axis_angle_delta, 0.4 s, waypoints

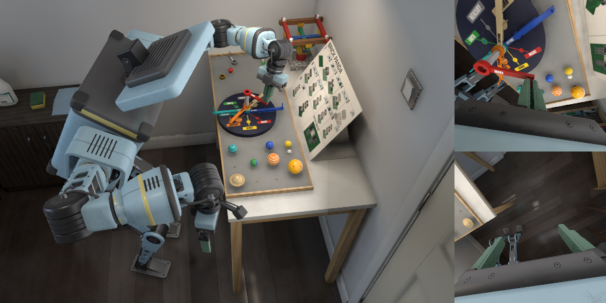R 444 -400 321, 0 0 -100, 0 -100 0, 110. L 518 281 163, -17 -30 -94, 88 -48 0, 4. Base. Camera 606 -919 1299, -13 62 -77, 98 18 -3

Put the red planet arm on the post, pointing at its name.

right position: 0.0 0.0 0.0
left position: 0.0 0.0 -1.0; rotation: 0.01 0.11 0.99 0.4; gripper: 0.3
base: 0.0 0.0 0.0
